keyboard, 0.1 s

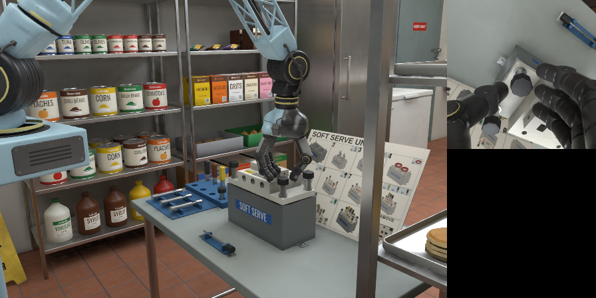R 150 311 1009, -3 100 6, -90 -5 44, 34, tips 0 -30 176, 30 27 178, 0 28 178, -30 27 178. Base. Camera 527, -1 23 97, 100 3 0

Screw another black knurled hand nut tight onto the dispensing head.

> f5 s1 q12
